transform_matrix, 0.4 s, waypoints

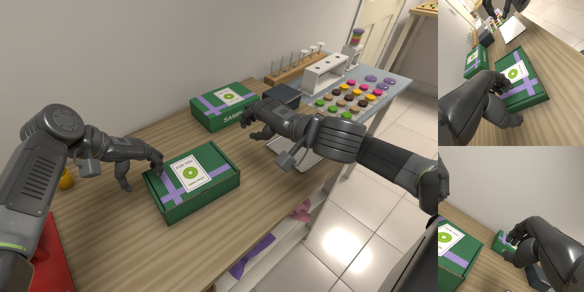R 469 -108 209, 59 -2 -81, 81 -2 59, 18, tips 15 30 124, 21 63 125, 4 63 125, -13 64 122, -27 65 109. L 559 158 146, -3 4 -100, -1 100 4, 61, tips 15 -9 124, 21 -85 125, 4 -85 125, -12 -85 122, -28 -86 109. Base. Camera 167 219 585, 57 -43 -70, -63 -77 -4
right matrix: 0.021 0.809 0.588 0.469 1.000 -0.015 -0.015 -0.108 -0.003 0.588 -0.809 0.209; gripper: 0.018; thumb: 0.015 0.030 0.124; index: 0.021 0.063 0.125; middle: 0.004 0.063 0.125; ring: -0.013 0.064 0.122; little: -0.027 0.065 0.109
left matrix: -1.000 -0.010 -0.026 0.559 -0.011 0.999 0.037 0.158 0.026 0.038 -0.999 0.146; gripper: 0.061; thumb: 0.015 -0.009 0.124; index: 0.021 -0.085 0.125; middle: 0.004 -0.085 0.125; ring: -0.012 -0.085 0.122; little: -0.028 -0.086 0.109
base: 0.000 0.000 0.000

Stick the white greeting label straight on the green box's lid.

right matrix: 0.022 0.809 0.587 0.470 1.000 -0.017 -0.015 -0.107 -0.002 0.587 -0.809 0.209; ring: -0.013 0.063 0.122
left matrix: -0.995 -0.098 0.001 0.546 -0.098 0.995 0.002 0.207 -0.001 0.002 -1.000 0.174; index: 0.021 -0.084 0.125; middle: 0.004 -0.084 0.125; little: -0.028 -0.087 0.109
